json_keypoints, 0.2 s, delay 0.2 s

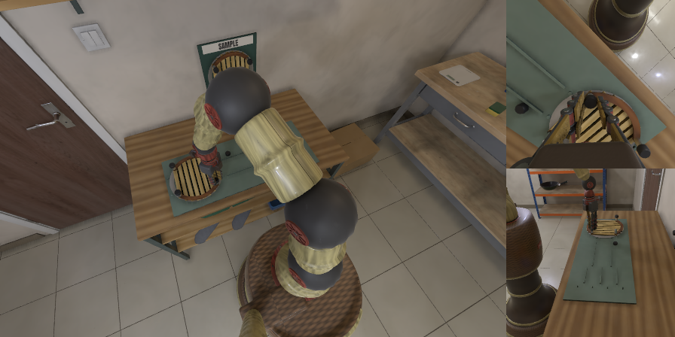R 524 137 72, 1 1 -100, -69 72 0, 27. Camera 38 166 938, 46 -21 -86, -41 -91 0
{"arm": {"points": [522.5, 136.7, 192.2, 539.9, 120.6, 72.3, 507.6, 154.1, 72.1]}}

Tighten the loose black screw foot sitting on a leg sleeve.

{"arm": {"points": [523.3, 136.8, 191.7, 545.0, 115.7, 71.8, 503.8, 158.8, 71.6]}}
